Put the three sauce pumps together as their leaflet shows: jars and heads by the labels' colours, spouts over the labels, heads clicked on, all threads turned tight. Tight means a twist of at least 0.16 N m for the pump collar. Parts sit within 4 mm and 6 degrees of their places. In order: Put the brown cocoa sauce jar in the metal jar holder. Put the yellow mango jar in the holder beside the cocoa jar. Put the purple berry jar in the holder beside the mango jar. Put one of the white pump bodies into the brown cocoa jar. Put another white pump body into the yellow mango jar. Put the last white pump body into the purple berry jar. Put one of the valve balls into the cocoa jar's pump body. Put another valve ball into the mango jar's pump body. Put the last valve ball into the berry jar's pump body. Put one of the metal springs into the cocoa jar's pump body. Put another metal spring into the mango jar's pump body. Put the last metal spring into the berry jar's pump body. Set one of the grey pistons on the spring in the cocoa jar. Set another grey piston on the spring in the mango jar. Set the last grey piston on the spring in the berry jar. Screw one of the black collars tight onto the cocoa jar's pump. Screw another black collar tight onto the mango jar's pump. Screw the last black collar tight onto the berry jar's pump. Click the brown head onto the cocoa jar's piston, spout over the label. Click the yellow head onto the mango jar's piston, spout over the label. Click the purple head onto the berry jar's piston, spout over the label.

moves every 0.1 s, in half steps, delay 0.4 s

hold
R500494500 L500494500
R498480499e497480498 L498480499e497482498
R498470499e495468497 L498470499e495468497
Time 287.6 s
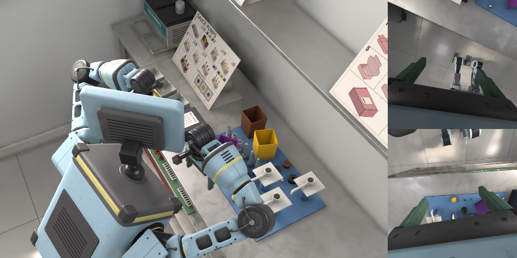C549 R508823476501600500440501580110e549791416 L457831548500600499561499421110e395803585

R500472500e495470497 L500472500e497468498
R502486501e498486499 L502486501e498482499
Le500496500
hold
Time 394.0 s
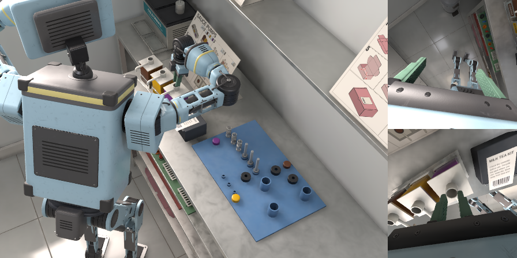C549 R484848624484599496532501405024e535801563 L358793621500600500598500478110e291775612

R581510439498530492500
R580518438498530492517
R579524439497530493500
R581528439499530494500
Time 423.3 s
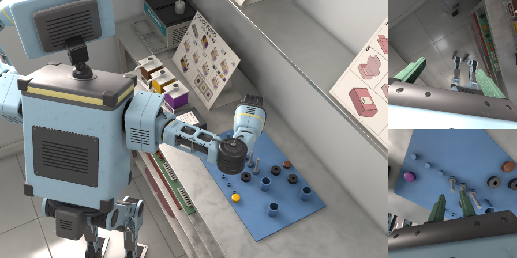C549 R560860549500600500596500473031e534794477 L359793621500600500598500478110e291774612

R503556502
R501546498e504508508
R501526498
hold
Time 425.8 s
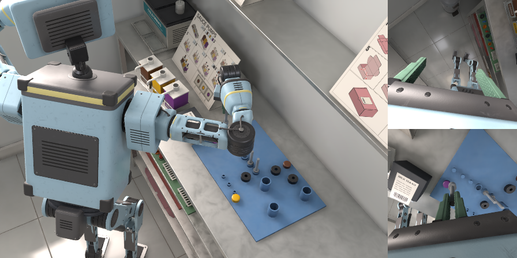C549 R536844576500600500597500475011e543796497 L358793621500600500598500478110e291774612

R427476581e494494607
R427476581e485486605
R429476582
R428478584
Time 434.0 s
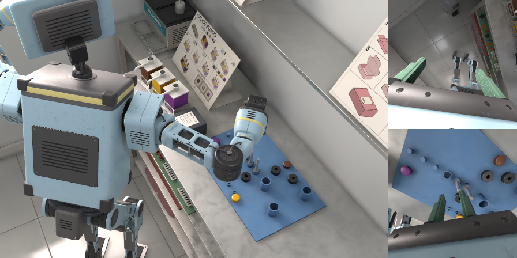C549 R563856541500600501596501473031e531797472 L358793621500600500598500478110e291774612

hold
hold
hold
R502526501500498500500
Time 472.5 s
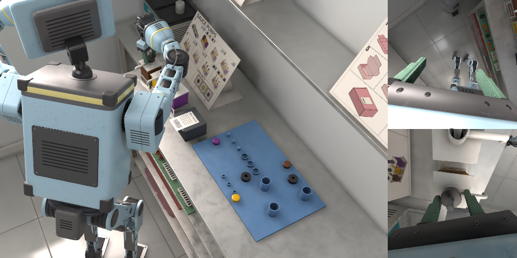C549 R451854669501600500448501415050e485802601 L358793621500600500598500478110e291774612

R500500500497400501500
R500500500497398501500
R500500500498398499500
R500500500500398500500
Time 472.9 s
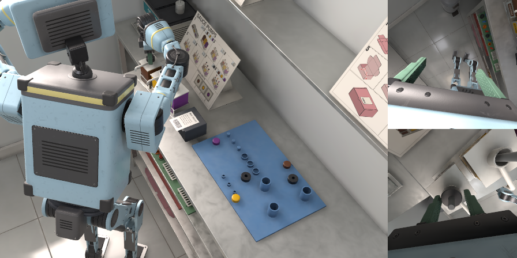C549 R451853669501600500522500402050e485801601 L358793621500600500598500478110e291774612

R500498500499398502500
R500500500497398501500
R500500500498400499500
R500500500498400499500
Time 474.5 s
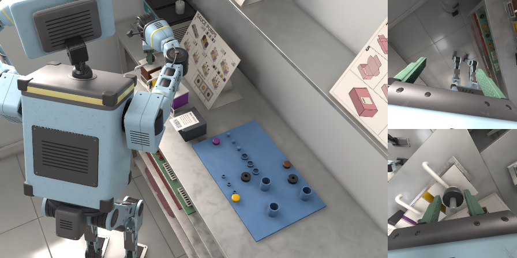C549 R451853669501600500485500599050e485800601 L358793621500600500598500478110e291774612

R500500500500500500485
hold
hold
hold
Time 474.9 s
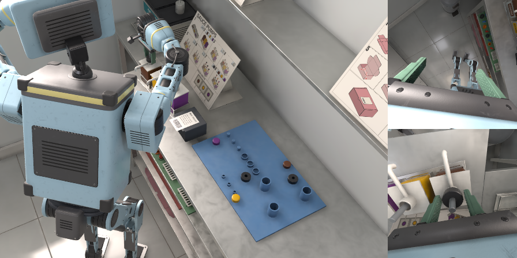C549 R451854669501600500443500582050e485800601 L358793621500600500598500478110e291774612

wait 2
R500500500500546500500
R500500500500592500500
R498500499503608499500
R498500499503610499500
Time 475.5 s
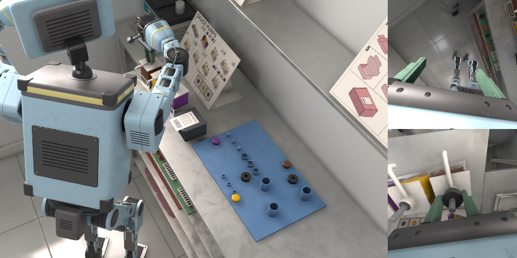C549 R451854669501600500443500582041e485800601 L358793621500600500598500478110e291774612

R501500498502610501500
R500500500502610501500
R500500500503610499500
R498500499501610498500
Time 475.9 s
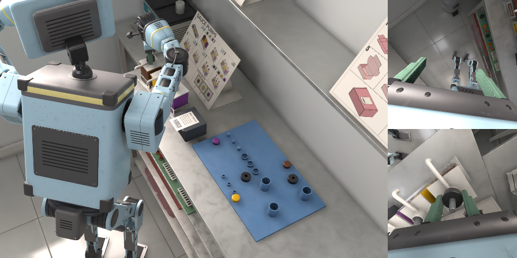C549 R451853669501600500493500600041e485800601 L358793621500600500598500478110e291774612

R501502498501610498500
R501502498503610499500
R501502498503608499500
R501502498500608500500
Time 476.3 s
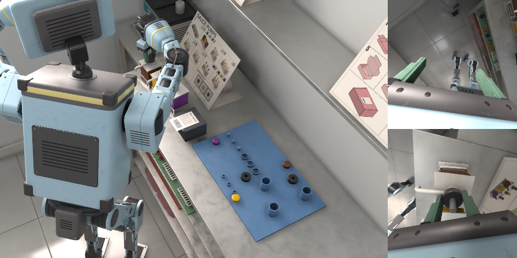C549 R451853669500600500570500572041e485800601 L358793621500600500598500478110e291774612

R499502497500610500500
R498502499501610498500
R498502499500610500500
R500502500500610500500
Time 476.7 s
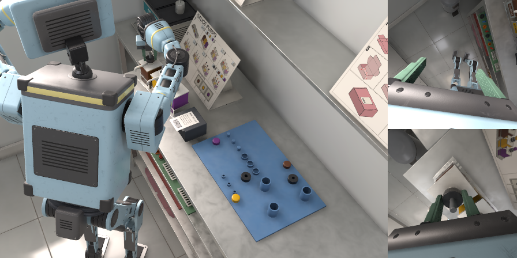C549 R451853669501600501600499497040e486801601 L358793621500600500598500478110e291774612

R500502500500610500500
R498502499501610498500
R498500499503610499500
R498500499502610501500
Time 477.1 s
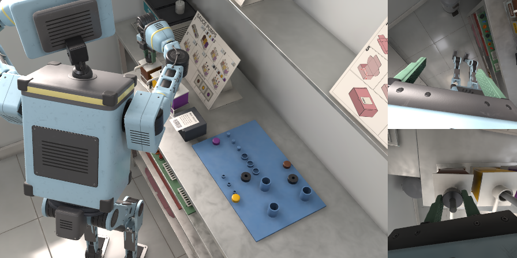C549 R451853669501600500565500424040e485801601 L359793621500600500598500478110e291774612

R500502500502610501500
R498500499502602501500
R498500499500564500500
hold
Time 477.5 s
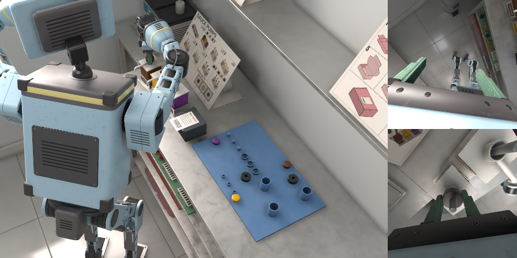C549 R451854669501600500488500401040e485802601 L358793621500600500598500478110e291774612

R499500502
hold
hold
R500500500500500500510
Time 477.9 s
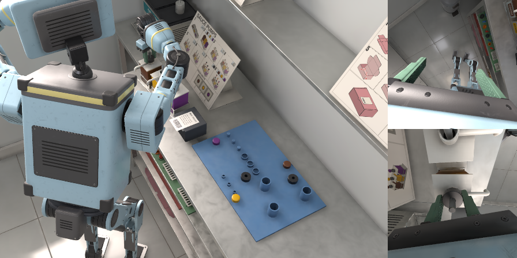C549 R451854669501600500428501431040e485803601 L359793621500600500598500478110e291774612

hold
hold
hold
R500500500500494500500
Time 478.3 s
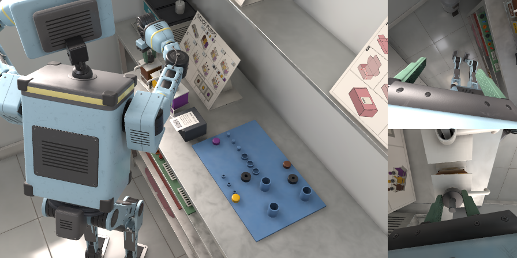C549 R451854669501600500427500432040e485803601 L358793621500600500598500478110e291774612

R500500500500456500500
R500500500500418500500
R500500500497400501500
R500500500497396501500
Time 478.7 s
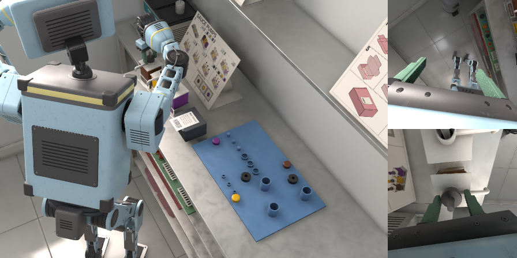C549 R451854669501600500427500432050e485803601 L358793621500600500598500478110e291774612

R500500500499396502500
R500500500500396500500
R500500500498396499500
R500500500498396499500
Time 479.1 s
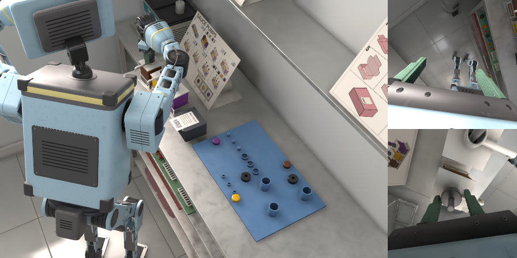C549 R451854669501600500470500405050e485802601 L358793621500600500598500478110e291774612

R500500500497396501500
R502500501497396501500
R500500500499396502500
R500500500500398500500
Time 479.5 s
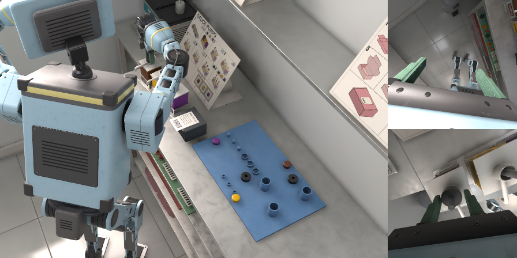C549 R451854669501600500547500412050e485802601 L359793621500600500598500478110e291774612

R500500500498398499500
R500500500497396501500
R500500500497396501500
R500500500500396500500
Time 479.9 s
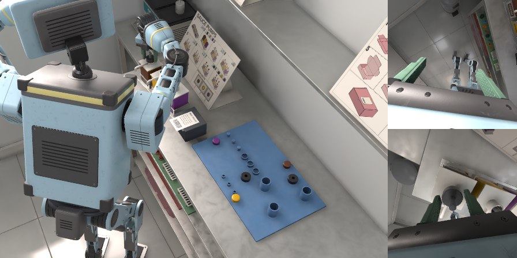C549 R451854669500600500596499471050e485801601 L358793621500600500598500478110e291774612

R500500500500396500500
R502500501497396501500
R500500500497396501500
R500500500497396501500
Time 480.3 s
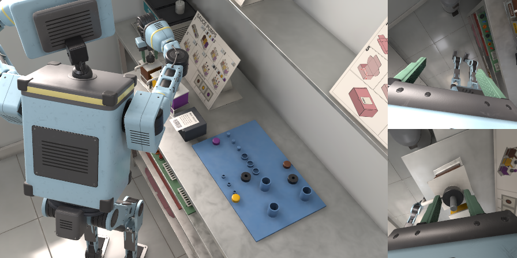C549 R451854669501600500588500547050e485801601 L358793621500600500598500478110e291774612

R500500500498396499500
R500500500498398499500
R500500500497398501500
R500500500497396501500
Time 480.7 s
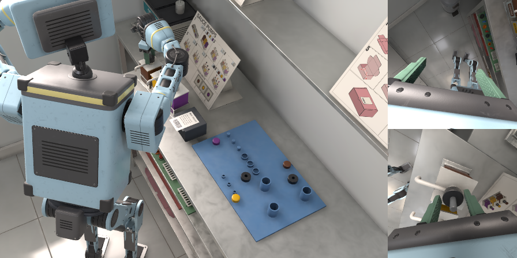C549 R451854669501600500528500596050e485800601 L358793621500600500598500478110e291774612

R500500500499396502500
R500500500499404502500
R500500500498440499500
R500500500498478499500
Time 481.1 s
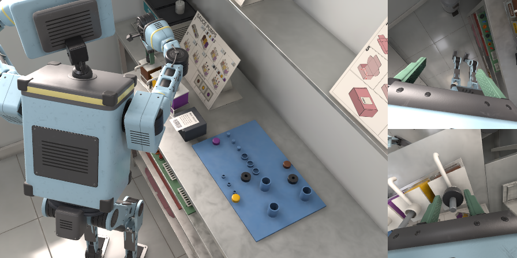C549 R451854669501600500453501588050e485800601 L358793621500600500598500478110e291774612

hold
R500502500500500500482
hold
hold
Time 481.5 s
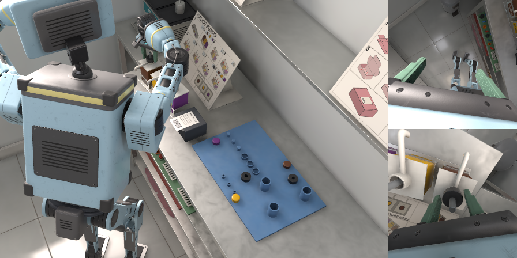C549 R451854669501600500409501541050e485800601 L359793621500600500598500478110e291774612

hold
hold
hold
R500500500502548501500
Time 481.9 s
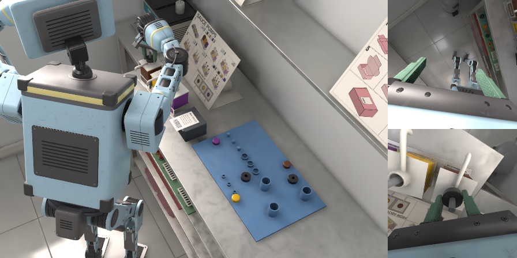C549 R451854669501600500408501539042e485800601 L358793621500600500598500478110e291774612

R500500500503594499500
R500500500503608499500
R498500499503608499500
R498500499503610499500
R500500500503610499500
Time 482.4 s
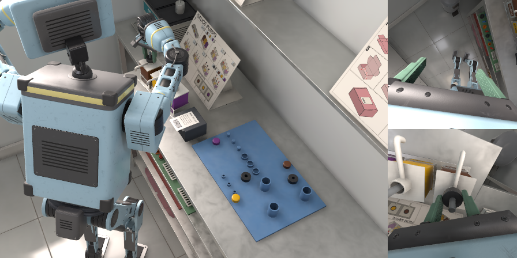C549 R451854669501600500421501561041e485800601 L358793621500600500598500478110e291774612

R500502500502610501500
R500502500503610499500
R500502500503610499500
R501502498503608499500
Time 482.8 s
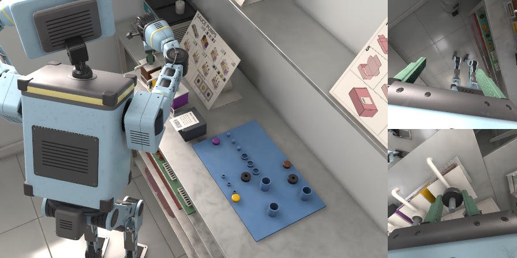C549 R451854669501600500491501600041e485800601 L358793621500600500598500478110e291774612

R501502498503608499500
R501502498501610498500
R501502498501610498500
R501502498501610498500
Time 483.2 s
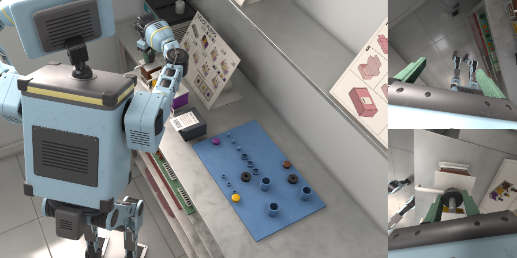C549 R451854669500600500567500574041e485801601 L358793621500600500598500478110e291774612

R501502498500610500500
R501502498500610500500
R501502498499610497500
R499502497499610497500
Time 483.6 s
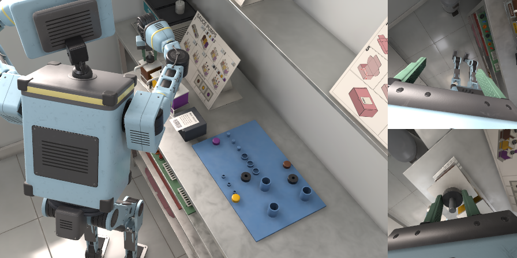C549 R451854669500600501600500501041e486801601 L358793621500600500598500478110e291774612

R499502497501610498500
R498502499500610500500
R500502500499610502500
R498502499500602500500
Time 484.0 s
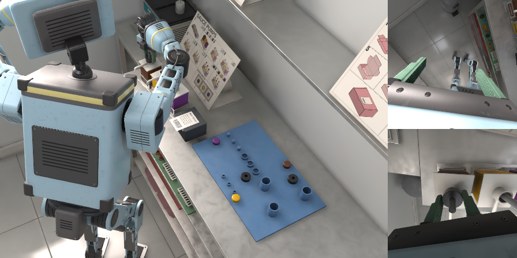C549 R451854669500600500568500426041e486802601 L358793621500600500598500478110e291774612

R498502499500566500500
hold
hold
hold
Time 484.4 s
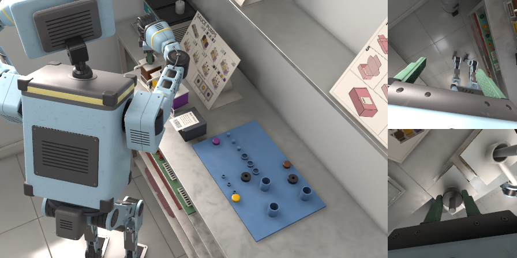C549 R451854669501600501493501400041e486803600 L359793621500600500598500478110e291774612

R499500497500528500500
R499500497500554500500
R501500498500566500500
R501500498499564502500e499494502
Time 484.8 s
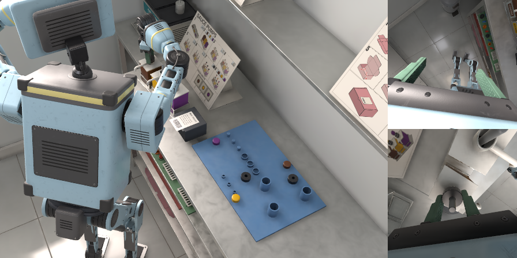C549 R451854669501600501474501403040e485803601 L358793621500600500598500478110e291774612

R499500497499542502500
hold
R498500499
hold
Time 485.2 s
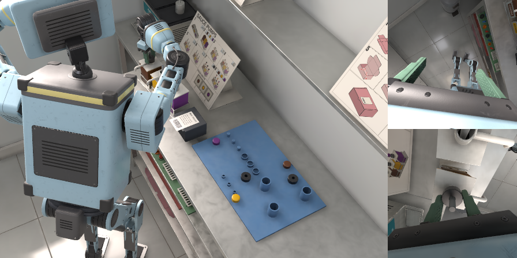C549 R451854669501600500442501419042e485803601 L358793621500600500598500478110e291774612

R498500499500502500500
R498500499500498500500
R498500499500494500511
hold
hold
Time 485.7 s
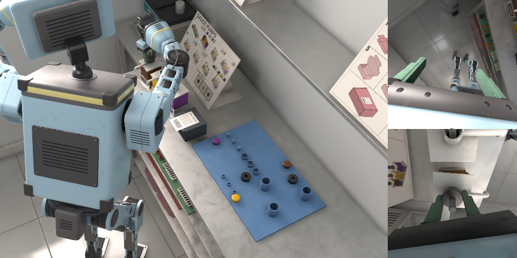C549 R451854669501600500433501426041e485802601 L358793621500600500598500478110e291774612

hold
hold
hold
R502472501
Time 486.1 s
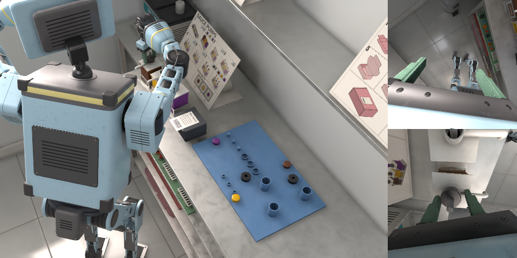C549 R451854669501600500435501424052e485802601 L358793621500600500598500478110e291774612

R502442501
R501424498500498500500
R503420495
R515420481498492499500
R527430463497484501500
R544450441499476502500
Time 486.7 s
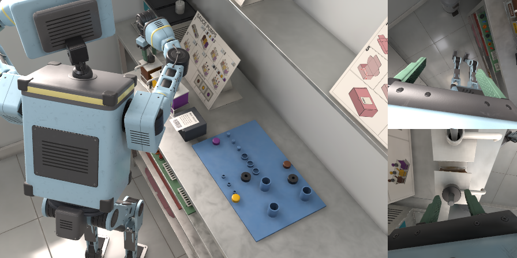C549 R451848669501600500435501424052e485799601 L358793621500600500598500478110e291774612

R556468422500468500508e598486454
R566488412498464499500e605478440
R565502409497464501500e600486432
R564516408496464502500
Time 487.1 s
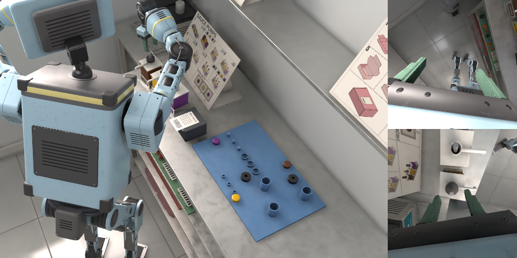C549 R454831665501600500441500419052e490791599 L358793621500600500598500478110e291774612

R565520409497464501500
R565526409497464501500
R564528411497464501500
R563530412497464501500
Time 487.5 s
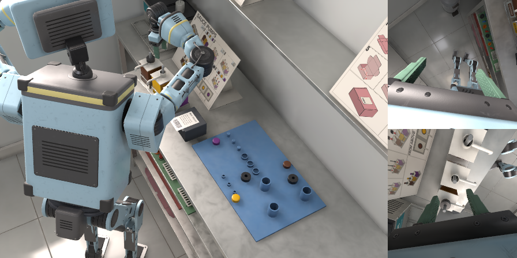C549 R468827647501600501463501407060e513788587 L358794621500600500598500478110e291775612

R563530412499464502500
R564530411499464502500
R564528411497464501500
R561528411497464501500
